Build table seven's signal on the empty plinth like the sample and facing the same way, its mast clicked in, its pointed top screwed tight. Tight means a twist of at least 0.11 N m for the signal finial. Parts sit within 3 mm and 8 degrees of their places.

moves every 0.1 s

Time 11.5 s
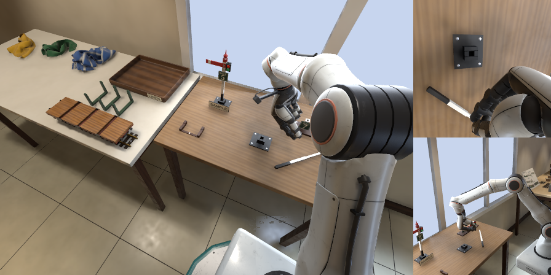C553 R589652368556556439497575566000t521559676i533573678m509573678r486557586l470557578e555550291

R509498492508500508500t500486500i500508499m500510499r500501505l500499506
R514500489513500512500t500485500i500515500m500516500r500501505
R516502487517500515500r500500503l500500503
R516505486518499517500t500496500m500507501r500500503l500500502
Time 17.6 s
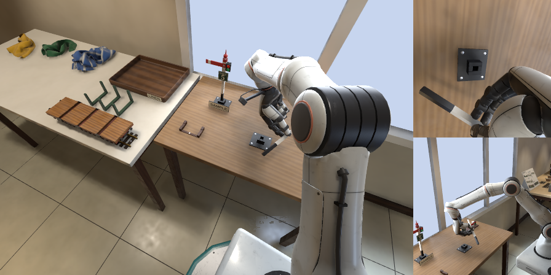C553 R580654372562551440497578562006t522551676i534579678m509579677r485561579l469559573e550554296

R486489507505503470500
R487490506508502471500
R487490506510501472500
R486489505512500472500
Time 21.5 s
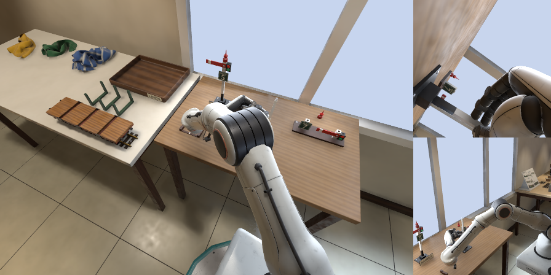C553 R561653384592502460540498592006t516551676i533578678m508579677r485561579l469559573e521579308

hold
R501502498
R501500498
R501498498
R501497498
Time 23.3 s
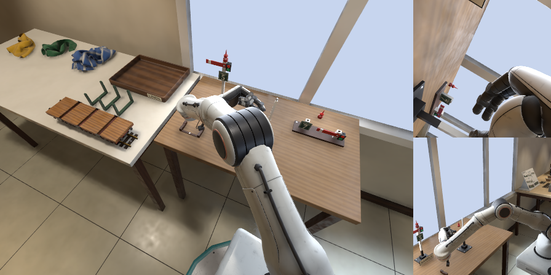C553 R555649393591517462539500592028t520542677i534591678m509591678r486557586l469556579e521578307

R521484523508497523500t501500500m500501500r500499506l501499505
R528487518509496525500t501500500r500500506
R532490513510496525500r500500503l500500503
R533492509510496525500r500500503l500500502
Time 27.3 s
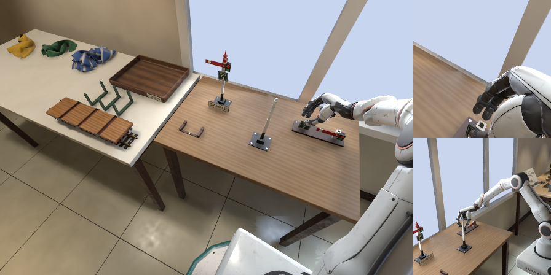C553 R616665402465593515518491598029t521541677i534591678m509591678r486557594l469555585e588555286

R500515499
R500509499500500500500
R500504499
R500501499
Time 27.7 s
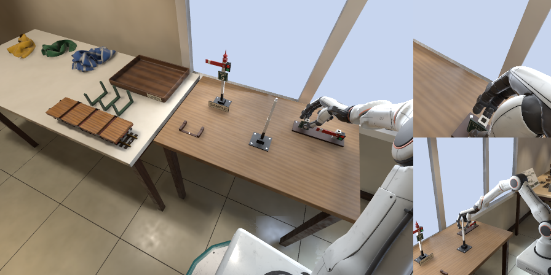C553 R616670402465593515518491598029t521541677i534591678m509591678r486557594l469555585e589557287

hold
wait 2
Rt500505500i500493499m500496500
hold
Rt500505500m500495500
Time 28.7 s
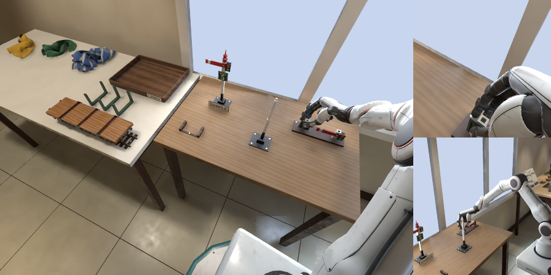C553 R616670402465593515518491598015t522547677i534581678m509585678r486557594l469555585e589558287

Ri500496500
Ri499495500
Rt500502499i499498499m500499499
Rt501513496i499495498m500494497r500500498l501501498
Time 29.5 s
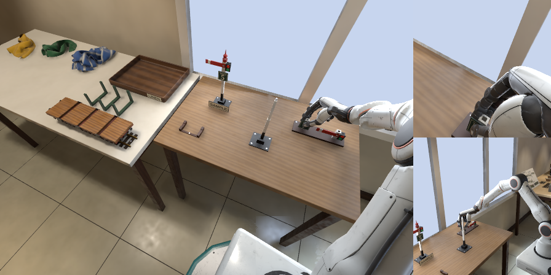C553 R616670402465593515518491598007t522551676i532574677m509586678r486557590l470556581e589558287

R500496499r500500496l501501497
R499490499r500501496l500501497
R499484499r500501496l500501497
R497477498
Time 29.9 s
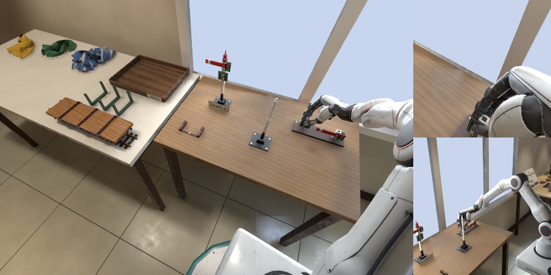C553 R616667402465593515518491598007t521551676i532573676m509586678r486558584l470558576e588556286

R493470497r499501496l500501497
R488463495
R481457493
R475453491i499491496r500502499l500501499
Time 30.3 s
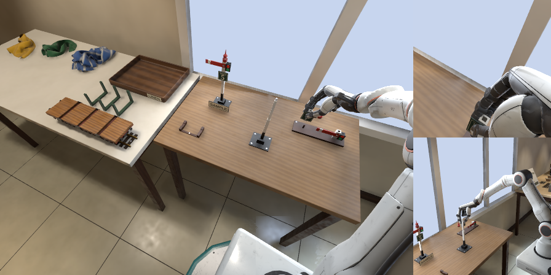C553 R611652400465592516518490598007t521551676i532573676m509586678r486558581l469559573e582548280

R470451489
R467452487
R466453487499499501500r499502499
R465454487
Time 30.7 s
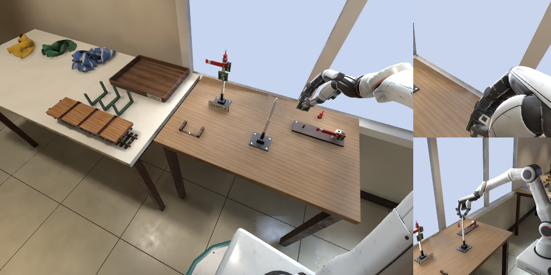C553 R597631395465592516518490598007t522551676i533573676m509586678r486560580l469560573e571538267

R463455486
R460455485499498500500
R461458485
R461462485
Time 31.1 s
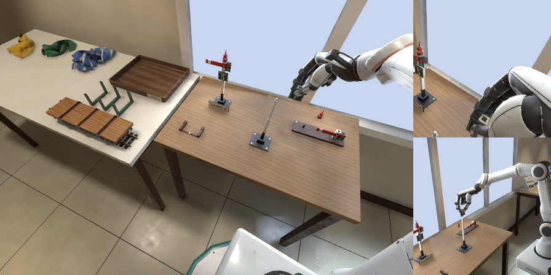C553 R581612389466593515517490598007t522551676i533573676m509586678r485561580l469560573e561532254

R460466485
R463475486
R471488489
R480497492
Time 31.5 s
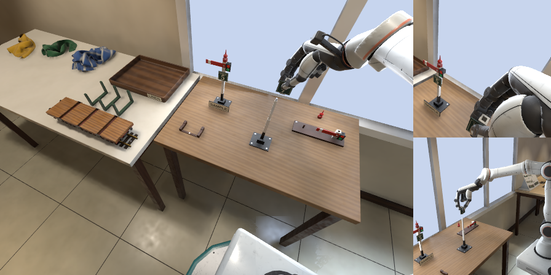C553 R566601383466593515517491598007t522551676i533573676m509586678r485561580l469560573e555530243

R489502495500499501500
R495503497
hold
hold
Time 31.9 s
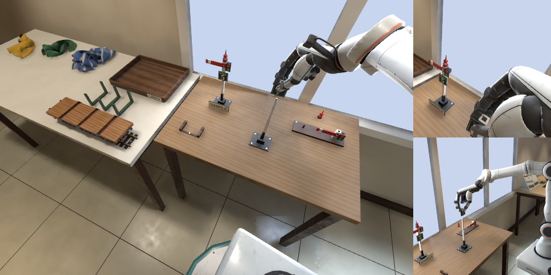C553 R562602382465592515517491598007t522551676i533573676m509586678r485561580l469560573e554530241

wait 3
R501499499
Rt503525491i498492497m498483492
hold
hold
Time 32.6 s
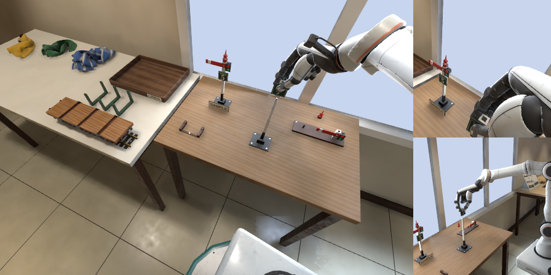C553 R563602382465592514516491598007t522551676i533574677m508585678r485561580l469560573e554530242

R500500499
R500502498500501498500
R500505498500501497500
R499507498501501497500
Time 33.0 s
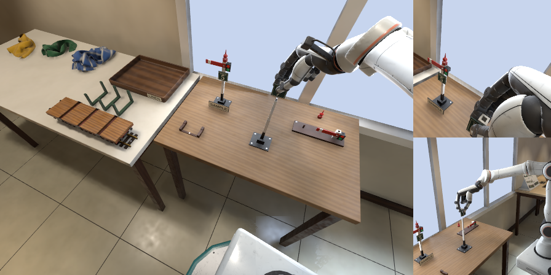C553 R563604382467593515517491598007t522551676i533574677m508585678r485561580l469560573e554530241

R499508498501501498500
R499509498501501498500
R500509499
R501509499
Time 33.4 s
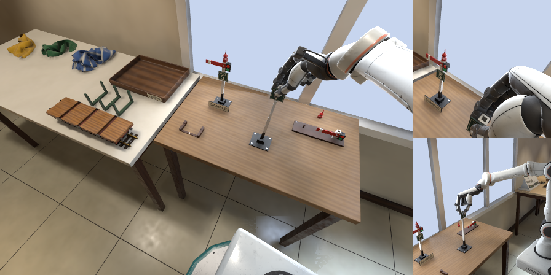C553 R562608382470594516518489598007t522551676i533574677m508585678r485561580l469560573e554530241

R501506499t501524491i497490496
R500503499
hold
R501500498
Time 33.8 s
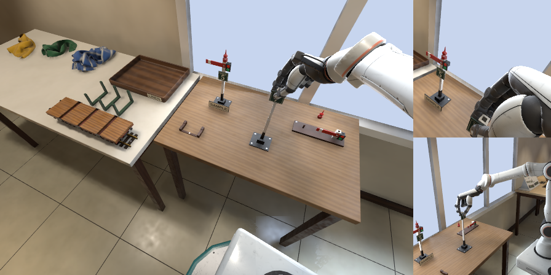C553 R562610382470594516518489598007t522551676i533574677m508585678r485561580l469560573e554530241

hold
hold
R501503499
R501509499
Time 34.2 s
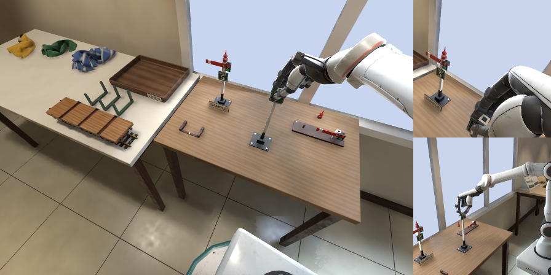C553 R562611382470594516518489598007t522551676i533574677m508585678r485561580l469560573e554530241

R500518499500499500500
R500523499
R501527499500499500500
R501528499500499500500
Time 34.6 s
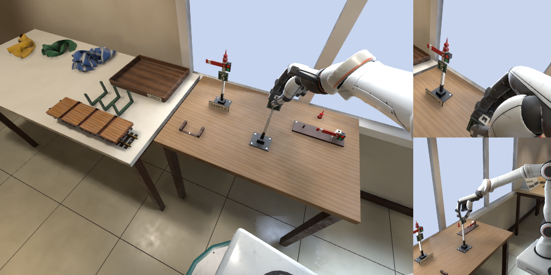C553 R562621382469594515517489598007t522551676i533574677m508585678r485561580l469560573e555530245

R501527499500499500500
R500524498500499500500
R500519498
R501513498
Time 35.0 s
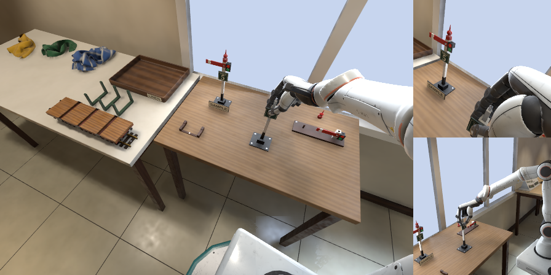C553 R562631382469594515515490598007t522551676i532574677m508585678r485561580l469560573e557531249

R501508499
R500504499
hold
hold
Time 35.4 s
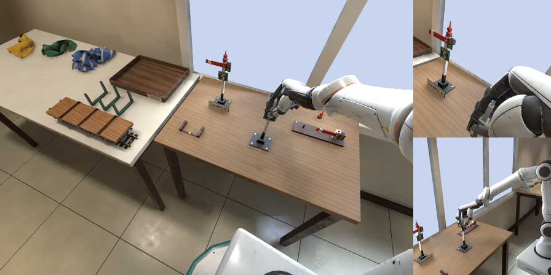C553 R562634382469594515515489598007t522551676i532573677m508585678r485561580l469560573e557531250

Rt500518494i499493497m500488495
R501499499t500506498i500498499m500496498
R501498498t500499500i500501500m500501500
R501498498t500499500i500502500
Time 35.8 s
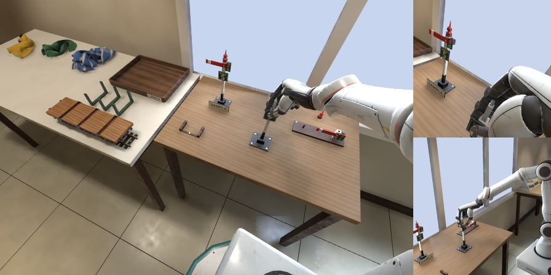C553 R563634382469594515515489598009t522550676i533574677m508586678r485561580l469560573e557531250

R502495498t500498500i500502500m500501500
R504492498t500498500i500502500m500502500
R507487496t500494500i500508500m500505499r500499502l500499502
R512485494t500491500i500516500m500510499r500500505l500500504
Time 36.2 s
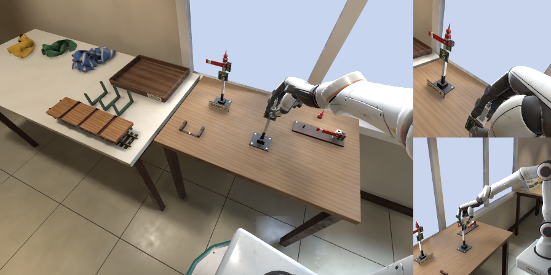C553 R564630381469594515515490598021t522545676i534584678m508591678r485560581l468559574e557531248

R519484493i500518500m500507500r500498505l501498505
R526487491i499512499m501502501r501496506l502497508
R530492490500501501500t500499501i499504500m501497501r501497506l501496505
R534496492499502501500i500497500r500498505l501498504
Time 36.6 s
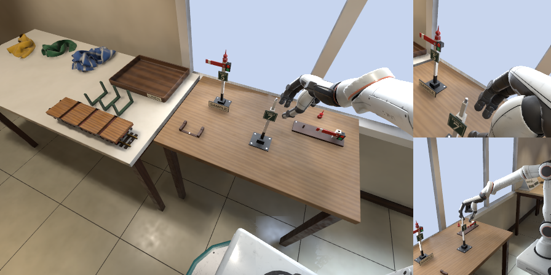C553 R575626378469594516516489598036t521539677i533598678m509594678r486557589l469556581e557530246

R542501495498503501500i500495501l500500503
R550505498498504501500r500500503l501500503
R556510500498506501500r500500503
R558513502498507501500
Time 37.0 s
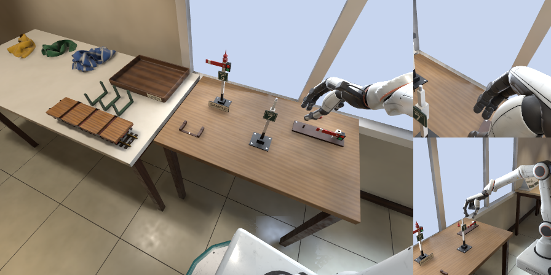C553 R595628377468594515522492597033t521539677i533594678m509593678r486557592l470556584e563532253

R557515504497507500500r500501501
R558518505497507500500r500501501
R556520506498508500500
R555523507498508500500
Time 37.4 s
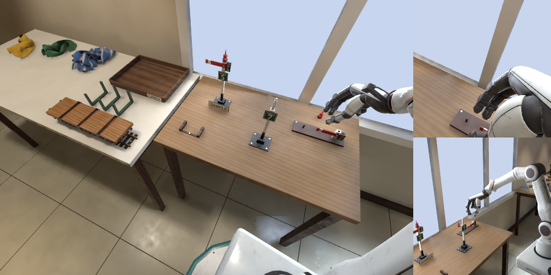C553 R623638380468594514533498594033t521539677i533594678m509593678r486557594l470556585e575538263

R554525508498508500500
R552528508498508500500
R548531508499507500500
R541532507499506500500
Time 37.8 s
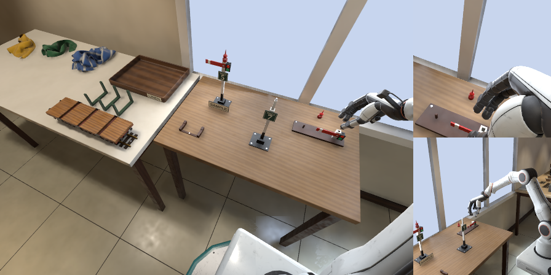C553 R642649384467593513542502591033t521539677i533594678m509593678r486557594l470556585e589548274

R530530506499505499500
R519526504
R509517502501502499500
R504510501501502499500
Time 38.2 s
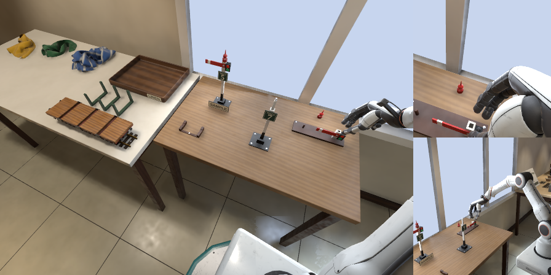C553 R653661386467593514546503589033t521539677i533594678m509593678r486557594l470556585e597556279

hold
R498501500
hold
hold
